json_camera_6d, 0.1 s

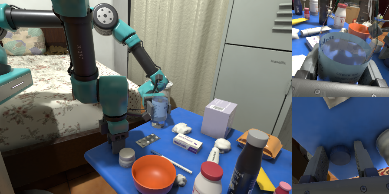R -98 154 573, -4 92 38, 44 36 -82, 46. L 55 46 673, 24 38 -89, -97 5 -24, 59. Camera 1025, 4 -92 -38
{"right": {"position": [-0.098, 0.154, 0.573], "rotation": [0.896, -0.134, 0.423, 0.442, 0.358, -0.822], "gripper": 0.046}, "left": {"position": [0.055, 0.046, 0.673], "rotation": [0.044, -0.924, -0.379, -0.970, 0.052, -0.239], "gripper": 0.059}}

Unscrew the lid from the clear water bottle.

{"right": {"position": [-0.098, 0.147, 0.570], "rotation": [0.896, -0.134, 0.423, 0.442, 0.358, -0.823], "gripper": 0.046}, "left": {"position": [0.055, 0.046, 0.673], "rotation": [0.044, -0.925, -0.379, -0.970, 0.052, -0.239], "gripper": 0.057}}
